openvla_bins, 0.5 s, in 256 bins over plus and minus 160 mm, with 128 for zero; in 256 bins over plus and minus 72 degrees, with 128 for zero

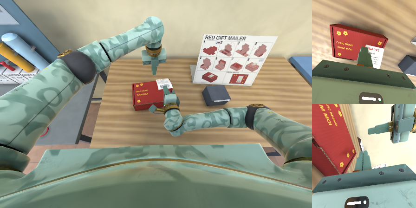R 48 -80 543, -14 -77 62, -2 -63 -78, 0. L -10 -177 573, 0 47 88, 99 -14 7, 0. Base. Camera 609, 0 -47 -88

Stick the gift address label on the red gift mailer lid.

99 131 136 127 128 128 0 128 128 128 128 128 128 0 128 128 128
